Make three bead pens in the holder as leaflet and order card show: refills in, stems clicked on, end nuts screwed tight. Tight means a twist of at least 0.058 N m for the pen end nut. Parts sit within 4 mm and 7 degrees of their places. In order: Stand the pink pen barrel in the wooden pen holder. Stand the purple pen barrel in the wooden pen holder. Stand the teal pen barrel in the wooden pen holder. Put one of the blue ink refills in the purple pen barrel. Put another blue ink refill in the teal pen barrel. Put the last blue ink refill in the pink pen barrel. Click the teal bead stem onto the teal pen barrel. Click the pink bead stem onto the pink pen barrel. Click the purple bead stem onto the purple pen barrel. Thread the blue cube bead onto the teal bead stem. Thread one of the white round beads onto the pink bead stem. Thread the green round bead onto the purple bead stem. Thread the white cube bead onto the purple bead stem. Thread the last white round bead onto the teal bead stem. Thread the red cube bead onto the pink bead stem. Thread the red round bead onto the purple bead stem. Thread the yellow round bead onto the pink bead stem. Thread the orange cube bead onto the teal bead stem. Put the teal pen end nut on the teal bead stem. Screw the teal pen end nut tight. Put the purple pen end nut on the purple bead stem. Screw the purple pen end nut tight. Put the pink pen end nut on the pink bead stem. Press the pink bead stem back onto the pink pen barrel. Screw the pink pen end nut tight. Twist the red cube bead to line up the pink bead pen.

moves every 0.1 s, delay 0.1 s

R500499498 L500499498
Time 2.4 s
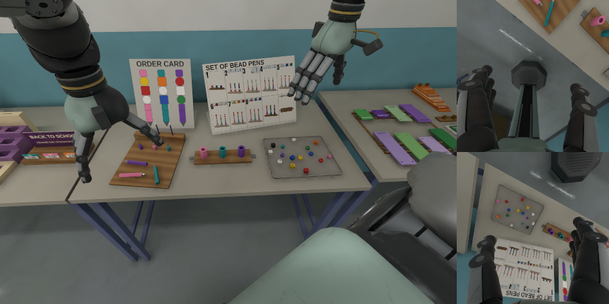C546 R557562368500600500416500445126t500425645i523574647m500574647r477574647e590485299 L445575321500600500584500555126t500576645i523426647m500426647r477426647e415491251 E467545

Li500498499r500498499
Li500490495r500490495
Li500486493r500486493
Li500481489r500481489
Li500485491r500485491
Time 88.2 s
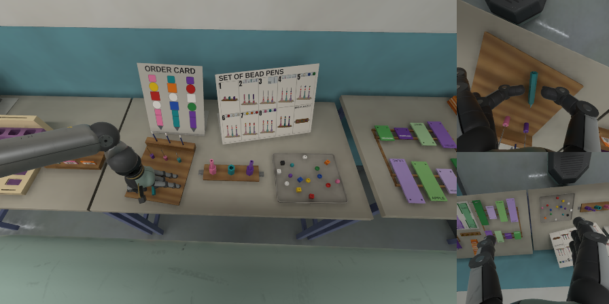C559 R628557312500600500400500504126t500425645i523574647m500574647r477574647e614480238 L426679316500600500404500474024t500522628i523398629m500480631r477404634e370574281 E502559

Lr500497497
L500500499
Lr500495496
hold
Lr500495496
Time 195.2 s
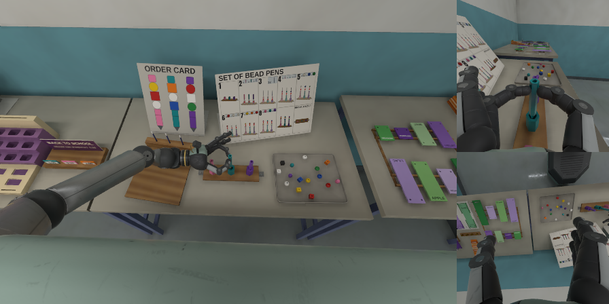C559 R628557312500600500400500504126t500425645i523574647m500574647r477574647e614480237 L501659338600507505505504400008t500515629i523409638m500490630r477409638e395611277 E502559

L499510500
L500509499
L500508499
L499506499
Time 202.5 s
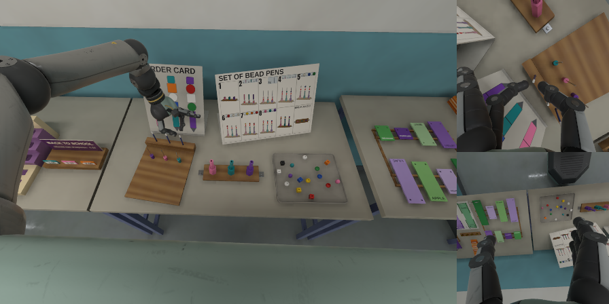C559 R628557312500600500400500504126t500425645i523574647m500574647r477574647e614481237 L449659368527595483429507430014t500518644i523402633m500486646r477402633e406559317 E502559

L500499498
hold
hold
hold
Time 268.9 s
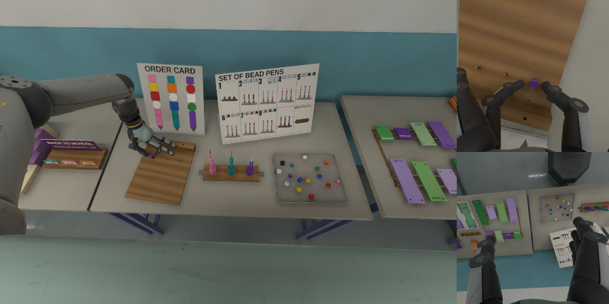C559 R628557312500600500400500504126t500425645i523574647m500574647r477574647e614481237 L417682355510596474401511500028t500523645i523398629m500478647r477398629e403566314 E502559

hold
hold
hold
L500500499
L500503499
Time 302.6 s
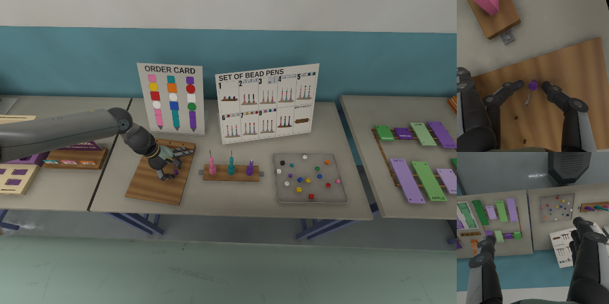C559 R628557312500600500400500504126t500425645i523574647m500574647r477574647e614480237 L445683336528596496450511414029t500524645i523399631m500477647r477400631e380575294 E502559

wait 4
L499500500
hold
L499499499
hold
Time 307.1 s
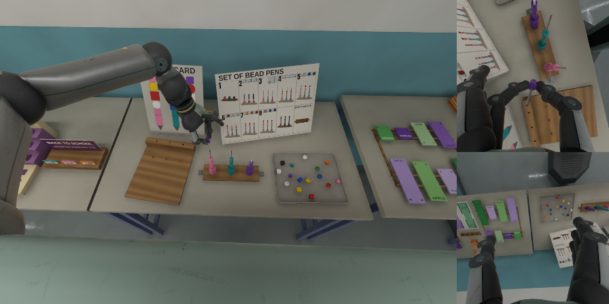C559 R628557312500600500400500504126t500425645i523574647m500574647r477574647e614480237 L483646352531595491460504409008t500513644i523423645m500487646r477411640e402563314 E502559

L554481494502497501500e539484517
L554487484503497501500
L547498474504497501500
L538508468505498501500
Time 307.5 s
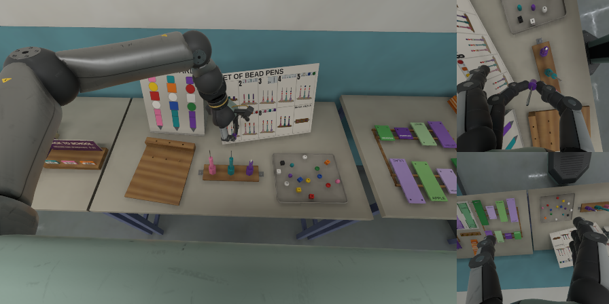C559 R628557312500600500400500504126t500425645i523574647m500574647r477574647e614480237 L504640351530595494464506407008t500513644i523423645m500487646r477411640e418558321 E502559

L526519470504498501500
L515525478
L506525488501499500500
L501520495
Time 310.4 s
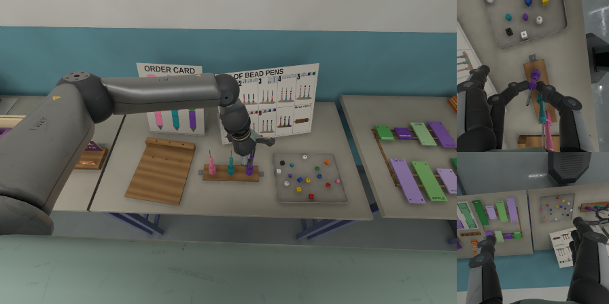C559 R628557312500600500400500504126t500425645i523574647m500574647r477574647e614480237 L519656337528596501467510406008t500513644i523423645m500487646r477411640e430570322 E502559

L500505498
L499504499
L499503499
L499504499
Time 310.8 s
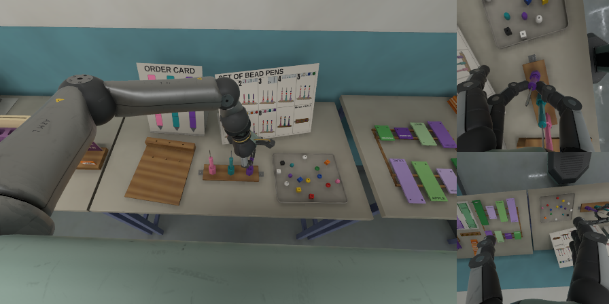C559 R628557312500600500400500504126t500425645i523574647m500574647r477574647e614480237 L520658337528596500467510406008t500513644i523423645m500487646r477411640e430571321 E502559

L499499499
L498498499
hold
hold
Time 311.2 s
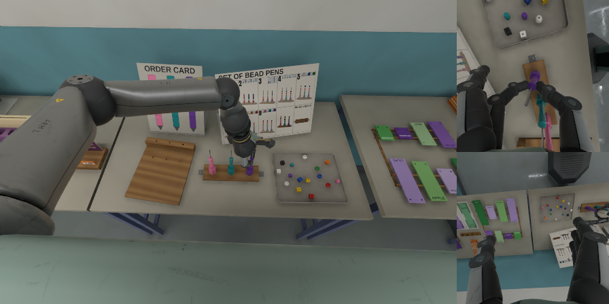C559 R628557312500600500400500504126t500425645i523574647m500574647r477574647e614480237 L520658337528596500467510406008t500513644i523423645m500487646r477411640e430571321 E502559

hold
hold
L499502499
L499505499
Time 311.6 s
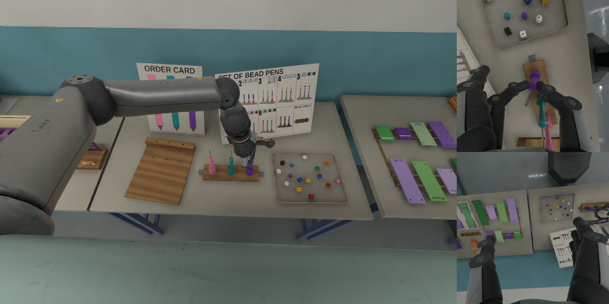C559 R628557312500600500400500504126t500425645i523574647m500574647r477574647e614480237 L520658337528596501467510406008t500513644i523423645m500487646r477411640e430571321 E502559

L499507499
L498509499
L498509498
hold
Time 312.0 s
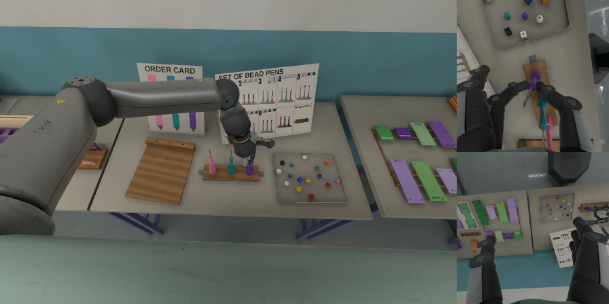C559 R628557312500600500400500504126t500425645i523574647m500574647r477574647e614480238 L520659338529596501467511406007t500512643i523423645m500487646r477411640e430572322 E502559

L498503498t500479490
L497499498
L498499499
Lm500536478
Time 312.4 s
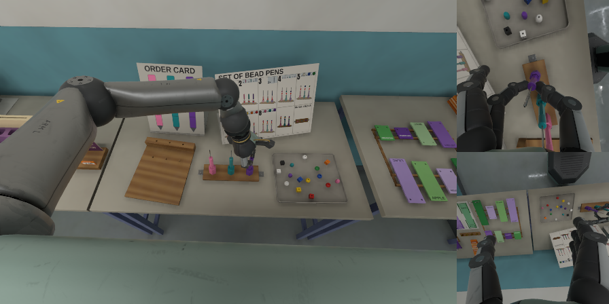C559 R628557312500600500400500504126t500425645i523574647m500574647r477574647e614480237 L520659337528596501467510406008t500512644i523423645m500487646r477411640e430572321 E502559

L499500498500500499500
hold
hold
hold
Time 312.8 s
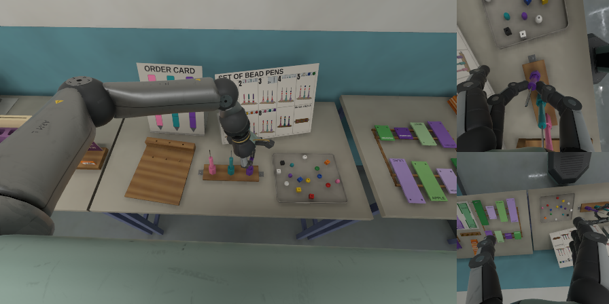C559 R628557312500600500400500504126t500425645i523574647m500574647r477574647e614480237 L520659337529596500467510406008t500513644i523423645m500487646r477411640e430572321 E502559

hold
hold
hold
Ri500505498r500505498
Ri500514493r500514493
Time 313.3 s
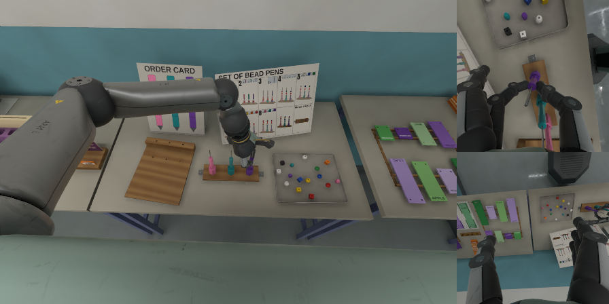C559 R628557312500600500400500504126t500425645i523574647m500574647r477574647e614480237 L520659337529596500467510406008t500512644i523423645m500487646r477411640e430572321 E502559

Ri500523487r500523487
hold
Ri500513491r500513491
Ri500509493r500509493
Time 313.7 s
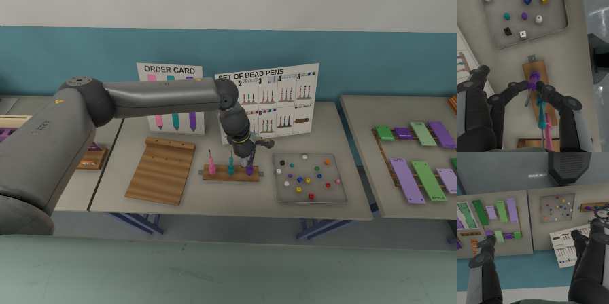C559 R628557312500600500400500504126t500425645i523596635m500574647r477596635e614480237 L520659337529596500467510406008t500512644i523423645m500487646r477411640e430572321 E502559

hold
Ri500503497r500503497
Rt500502500m500499500 Lt500484492m500528485
Rt500505500m500495500 Lt500494498m500510496
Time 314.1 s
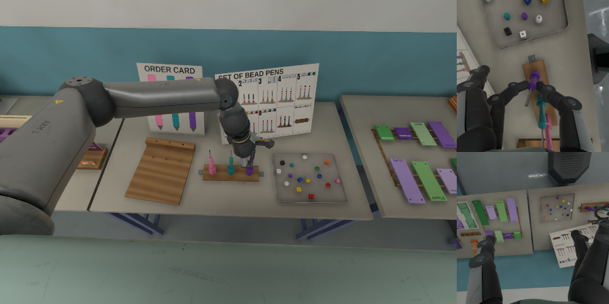C559 R628557312500600500400500504126t500424645i523602630m500574647r477602630e614480237 L520659337529596500467510406008t500513644i523423645m500487646r477411640e430572321 E502559

R499498499t500508500m500492500 Lt500501500m500500501
Rt500510500m500490500 Lm500499500
Rt500510500m500490500 Lt500501500
Rt500509500m500490500 Lt500501500m500500499
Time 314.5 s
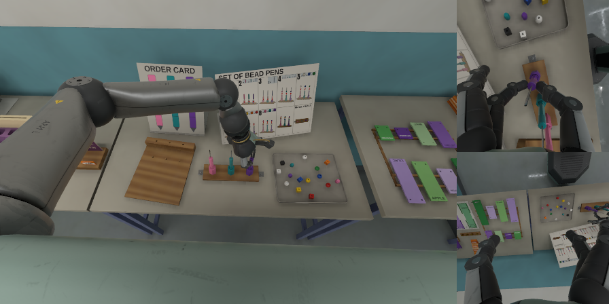C559 R628557312500600500400500504111t500434645i523602629m500563647r477602629e613480237 L520659337529596500467510406012t500514644i523423645m500484647r477411640e430572321 E502559

Rt500507499m500490499 Lt500503500m500498500
Rt500506499m500489499 Lt500508500i500492496m500494500r500496497
Rt500506500m500489500 Lt500509500i500484491m500493500r500493495
R498499498t500507500m500489500 Lt500506500i500483490m500496500r500492494
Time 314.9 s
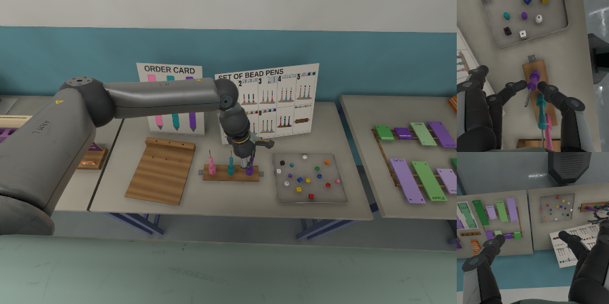C559 R628557312500600500400500504092t500442645i523602629m500552646r477602629e613480237 L520659337529596500467510406017t500517644i523421644m500482646r477410640e430572321 E502559

Rt500508500m500489500 Li500484490r500493494
Rt500509500m500489500 Lr500495496
Rt500509500m500489500 Li500493495
Rt500509500m500488500
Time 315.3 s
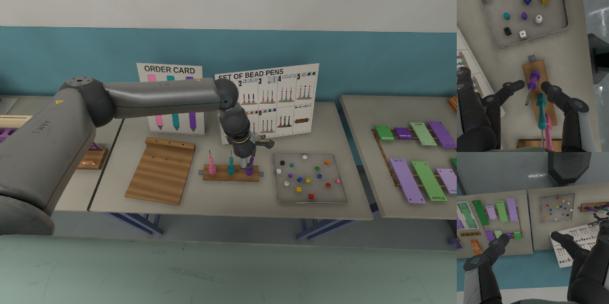C559 R628557312500600500400500504068t500451645i523602629m500537646r477602629e613480237 L520659337529596500467510406027t500523644i523401632m500478646r477403634e430572321 E502559

Rt500509500m500488500 Li500498498r500496496
Rt500509500m500490500 Lr500497497
Rt500509500m500495500 Li500498498r500497497
Rt500510500m500496500 Li500497497r500497498
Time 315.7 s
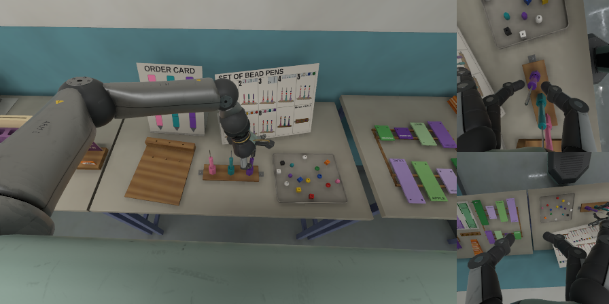C559 R628557312500600500400500504045t500461645i523602629m500524647r477602629e613480237 L520659337529596500467510406027t500523644i523400631m500478646r477401632e430572321 E502559

Rt500511499m500498500
Rt500512499 Lr500497497
Rt500507498i500498502m500488497r500498502
Rt500501500i500501500m500499500r500501500
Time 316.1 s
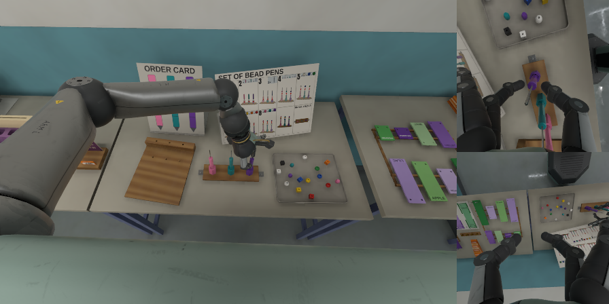C559 R628557312500600500400500504031t500473645i523602629m500521646r477602629e613480237 L520659337529596500467510406027t500523644i523400631m500478646r477399630e430572321 E502559

Rt500501501m500502501
Rt500502500i500499500m500499500r500499500
Rt500512497i500497503m500485494r500497503
Rt500502500i500501499m500503500r500501499
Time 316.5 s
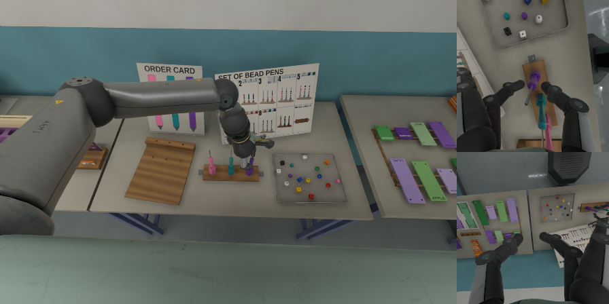C559 R628557312500600500400500504025t500475645i523600631m500517646r477600631e613480237 L520659337529596500467510406027t500523644i523400631m500478646r477398629e430572321 E502559

Rt500500501i500504496r500504496
Ri500504497m500510503r500504497
Ri500504497r500504497
Ri500502498r500502498
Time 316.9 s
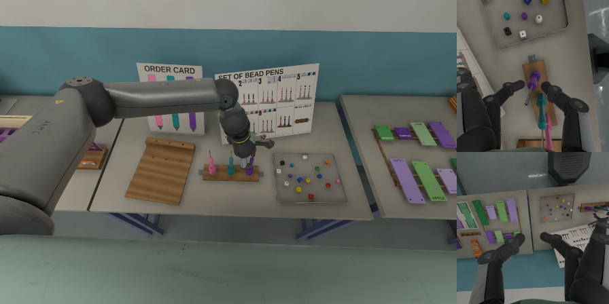C559 R628557312500600500400500504025t500477645i523601631m500520646r477601631e613480237 L520659337529596500467510406027t500523644i523400631m500478646r477398629e430572321 E502559

hold
Ri500501499r500501499
L499498499
L499493499
L499485499
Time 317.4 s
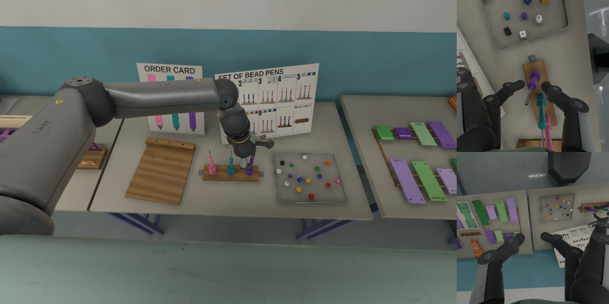C559 R628557312500600500400500504026t500477645i523601631m500521646r477601631e613480237 L520659337529596500467510406027t500523644i523400631m500478646r477398629e430572321 E502559

L499474499
L497465498
L492457497500500501500e496474505
L482456497499500502500e489468504
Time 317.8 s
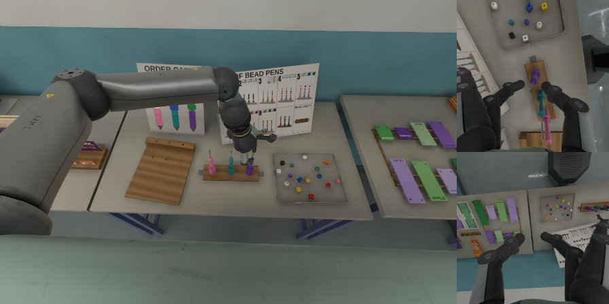C559 R628557312500600500400500504026t500477645i523602630m500521646r477602630e613480237 L520649337529596501467511406027t500523644i523400631m500478646r477398629e428567322 E502559

L465465497499499503500e476466500
L450477496499499504500e464471494
L442482496499499504500e458470490
L440484496499499504500e459467485
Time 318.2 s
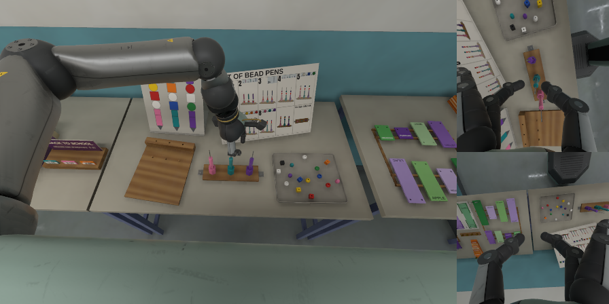C559 R628557312499600500400499504026t500477645i523602630m500521646r477602630e613480237 L509635336526597501468509406027t500523644i523400631m500478646r477398629e417553322 E502559

L442485497499499504500e459471483
Re501498503 L444484498499500504500e462476480
L443485498499500504500e466474477
L442485498499500505500e467477475
